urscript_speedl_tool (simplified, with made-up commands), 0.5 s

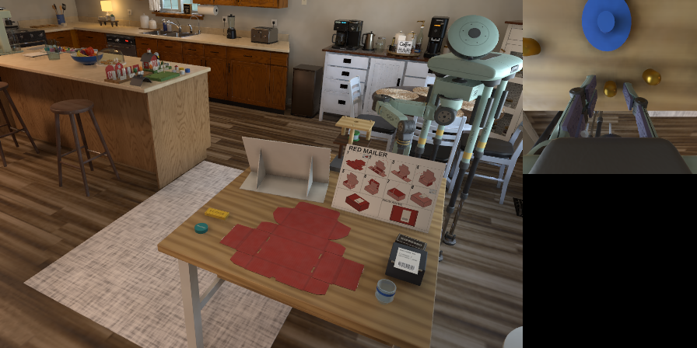R 770 904 1761, 0 100 0, -89 0 45, 44. Base. Camera 927, 1 48 88, 100 -2 0

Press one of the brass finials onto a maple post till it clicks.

speedl(in_tool([0.000, 0.000, 0.000, 0.00, 0.00, 0.00]), a=5)
rq_move(229)
set_base([0.000, 0.000, 0.000])
